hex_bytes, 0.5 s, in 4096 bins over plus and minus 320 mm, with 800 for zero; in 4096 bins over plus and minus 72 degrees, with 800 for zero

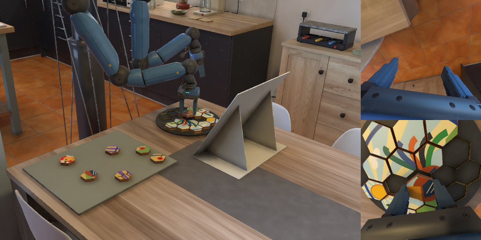R 57 771 1701, 1 100 0, -97 1 23, 53. L 125 704 2101, 21 97 6, -29 0 96, 94. Base. Camera 1568, 1 43 90, 100 -3 0

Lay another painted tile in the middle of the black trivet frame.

8037F78A17FB8018004C3800800800800800800000800800800
